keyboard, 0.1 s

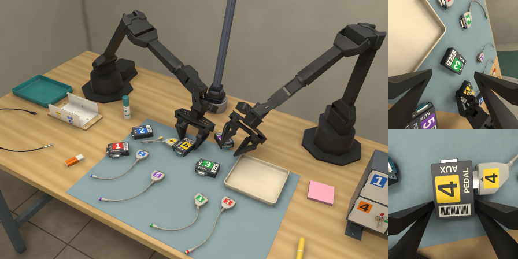R 17 815 941, -13 97 -19, -78 2 62, 60. L 143 746 844, -63 73 -27, -74 -67 -10, 66. Camera 828, 3 62 78, 100 -4 0

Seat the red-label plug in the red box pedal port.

R> x1 L> f2 s9 k3 e2 l3 x1
